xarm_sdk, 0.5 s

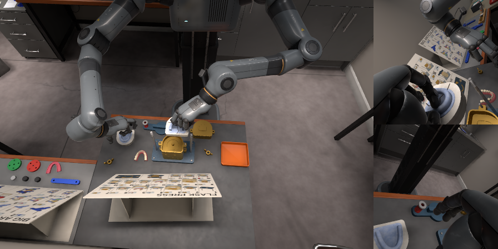R 515 -349 139, 0 1 -100, -70 72 0, 93, tips 17 -8 123, 29 101 124, 6 102 124, -13 40 67. L 541 -88 255, 13 -19 -97, -56 80 -23, 0, tips 17 -39 107, 25 -57 109, 6 -44 64, -14 -43 57. Base. Camera 931 -73 926, -50 0 -86, 0 100 0
right.set_servo_cartesian([515.3, -349.1, 139.0, 179.8, 0.4, -136.0])
right.set_gripper_position(825)
right.move_thumb(17.2, -8.2, 123.0)
right.move_index(28.6, 101.0, 124.4)
right.move_middle(5.6, 102.1, 124.3)
right.move_ring(-13.1, 40.4, 66.6)
left.set_servo_cartesian([541.0, -88.4, 255.0, -166.5, 0.0, -145.1])
left.set_gripper_position(0)
left.move_thumb(17.3, -38.6, 107.1)
left.move_index(24.9, -57.4, 109.4)
left.move_middle(5.6, -44.5, 64.4)
left.move_ring(-13.5, -42.7, 57.2)
base.move(0.0, 0.0, 0.0)

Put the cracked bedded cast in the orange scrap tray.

right.set_servo_cartesian([487.9, -364.3, 98.9, 179.6, 0.0, -101.6])
right.set_gripper_position(823)
right.move_thumb(17.0, -7.8, 122.9)
right.move_index(29.1, 101.0, 124.3)
right.move_middle(5.6, 101.9, 124.3)
right.move_ring(-13.2, 40.4, 66.7)
left.set_servo_cartesian([547.1, 18.8, 255.5, -166.5, -0.1, -145.3])
left.set_gripper_position(3)
left.move_thumb(20.3, -53.4, 98.3)
left.move_index(23.9, -42.4, 99.2)
left.move_middle(5.6, -44.7, 65.0)
left.move_ring(-13.3, -41.9, 57.7)
